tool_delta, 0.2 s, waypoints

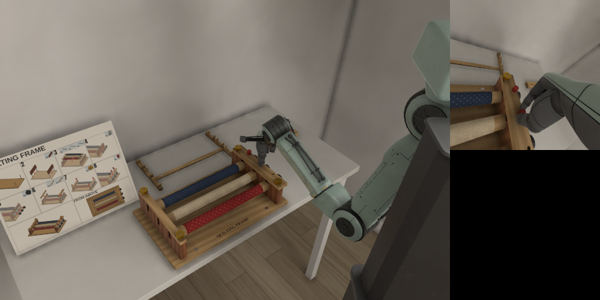R 168 924 1088, -1 100 1, 7 -1 100, 2, tips 21 40 148, 22 68 151, 8 54 76, -13 52 67. Base. Camera 1871, 2 63 78, 100 -4 0

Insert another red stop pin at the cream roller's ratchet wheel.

R500500500500500500498t500501499i500499500m500500500r500500500
